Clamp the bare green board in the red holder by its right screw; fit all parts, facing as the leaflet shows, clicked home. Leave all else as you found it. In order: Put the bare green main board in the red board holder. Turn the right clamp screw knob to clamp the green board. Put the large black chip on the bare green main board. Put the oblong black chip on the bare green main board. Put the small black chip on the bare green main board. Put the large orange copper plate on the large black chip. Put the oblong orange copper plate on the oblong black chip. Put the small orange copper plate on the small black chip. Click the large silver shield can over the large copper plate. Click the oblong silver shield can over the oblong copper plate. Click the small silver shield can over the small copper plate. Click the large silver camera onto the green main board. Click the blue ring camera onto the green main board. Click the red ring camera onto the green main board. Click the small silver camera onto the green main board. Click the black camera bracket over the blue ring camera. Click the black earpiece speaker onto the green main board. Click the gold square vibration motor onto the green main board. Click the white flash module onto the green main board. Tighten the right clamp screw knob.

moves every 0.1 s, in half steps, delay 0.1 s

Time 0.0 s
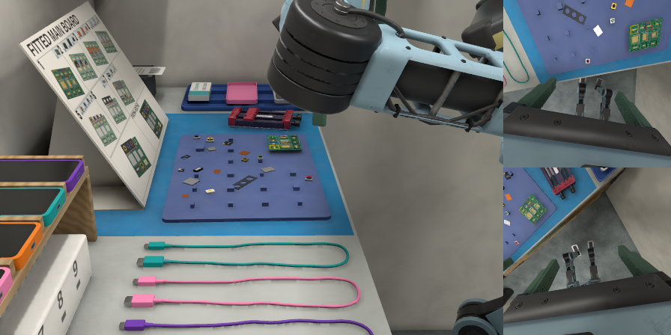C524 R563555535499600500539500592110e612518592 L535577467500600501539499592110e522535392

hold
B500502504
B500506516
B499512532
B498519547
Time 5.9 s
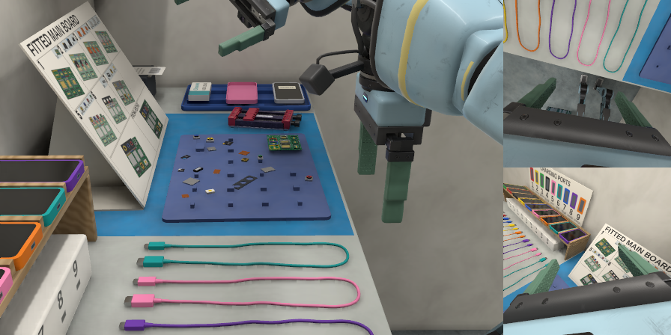C524 R483538462420527446441447560110e562539559 L541577394500600501495499600110e561535321

R519594582494544434500
R533588575496542438500
R544578566498540442500
R551568561501538444500
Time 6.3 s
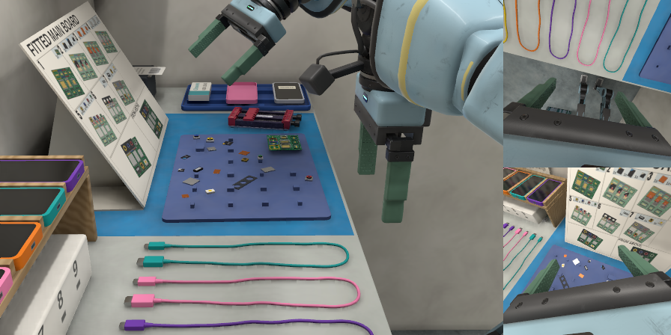C524 R484559480429563469447481583110e564540562 L541577394500600501495499600110e561535321

R558558556503534448500
R560548550503530451500
R561540546505526455500
R558532539506524461500
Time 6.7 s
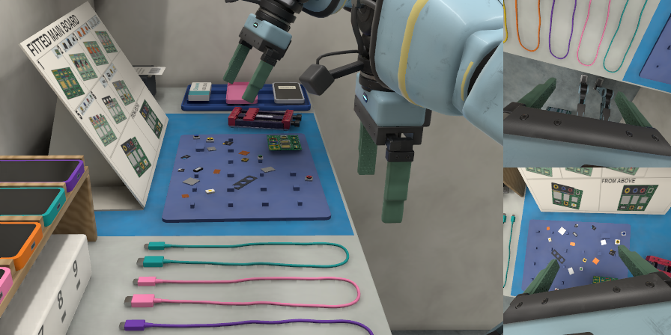C524 R497574495457589487470500595110e566541563 L541577394500600501495499600110e561535321

R555524534506520464500
R550518530506518467500
R544512525505516471500
R539508521504512475500
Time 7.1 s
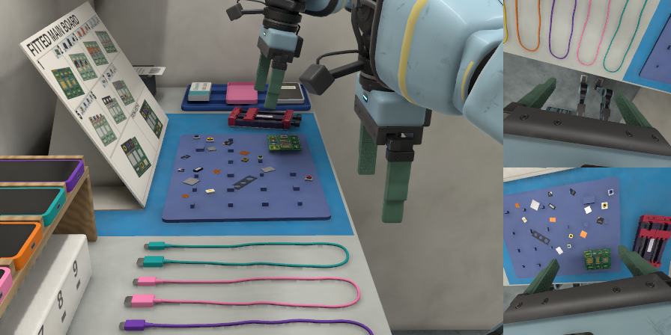C524 R509580502482598495486502599110e567542564 L541577394500600501495499600110e561535321

R532506518505508481500
R526504513504508485500
R518502509502506488500
R512500507501502493500
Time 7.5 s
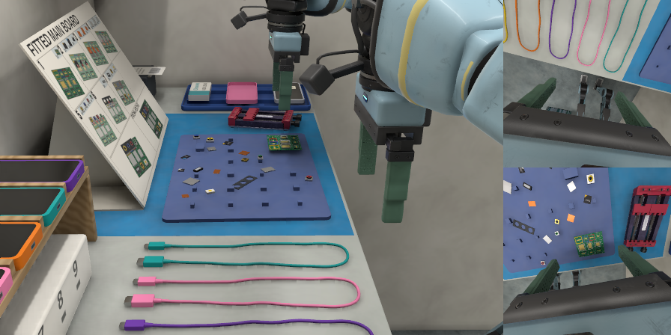C524 R517582506496600499494500600110e568542565 L541577394500600501495499600110e561535321

R505500504501500496500
hold
hold
hold
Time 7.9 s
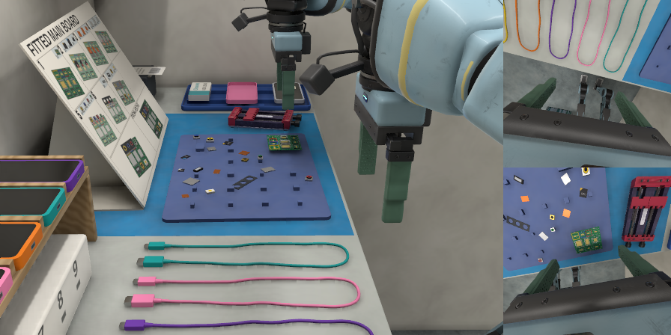C524 R518582507500600500495500600110e568542565 L541577394500600501495499600110e561535321

R502530501502502501490 L501500473
R503558500 L502500446
R501560498 L504500431
R500546500 L502500433
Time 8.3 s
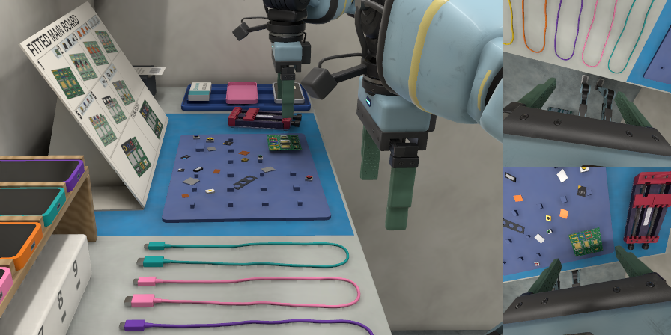C524 R518586508500600501496499600100e568544565 L541577391500600501495499600110e565536317

R500526500 L502500446
R500510500 L501500460
L500500477
hold
